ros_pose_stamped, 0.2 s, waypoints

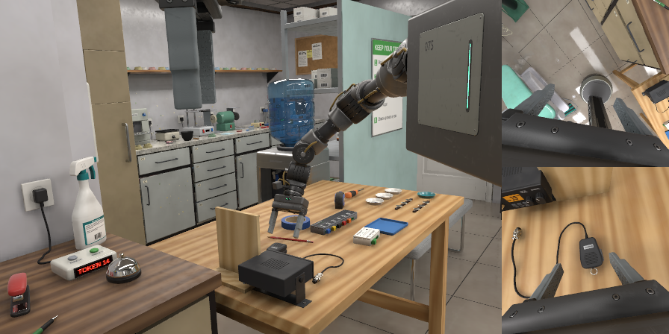R 374 -591 71, 31 46 -83, 82 -57 0, 86. L 497 301 535, 0 0 -100, 0 -100 0, 110. Base. Camera 445 682 535, 2 -98 -19, -100 -1 -5
right_pose: {position: {x: 0.3745, y: -0.5915, z: 0.0709}, orientation: {x: -0.848, y: -0.445, z: -0.255, w: 0.135}}
right_gripper: {position: 0.0855}
left_pose: {position: {x: 0.4969, y: 0.3012, z: 0.5347}, orientation: {x: 1.000, y: 0.000, z: 0.000, w: 0.000}}
left_gripper: {position: 0.1100}
base: {forward: 0.0000, left: 0.0000, turn_left: 0.000}

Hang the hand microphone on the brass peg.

right_pose: {position: {x: 0.3809, y: -0.6047, z: 0.0699}, orientation: {x: -0.843, y: -0.447, z: -0.264, w: 0.139}}
left_pose: {position: {x: 0.4970, y: 0.3016, z: 0.5345}, orientation: {x: 1.000, y: 0.000, z: -0.001, w: 0.000}}
base: {forward: -0.0001, left: 0.0000, turn_left: -0.001}
